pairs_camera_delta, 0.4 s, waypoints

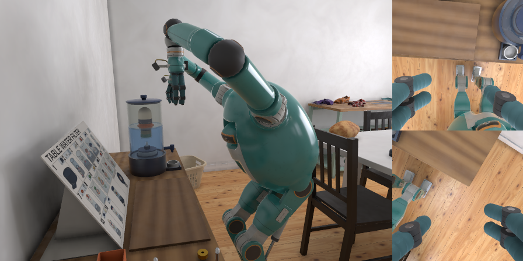R -112 -164 1385, 2 97 23, -69 -15 71, 60, tips 0 -39 145, 12 38 147, -12 38 147. L -67 -113 905, 3 97 23, -21 -22 95, 59, tips 0 39 145, 12 -37 146, -12 -38 146. Base. Camera 438, -2 -97 -23

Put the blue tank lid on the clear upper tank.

done
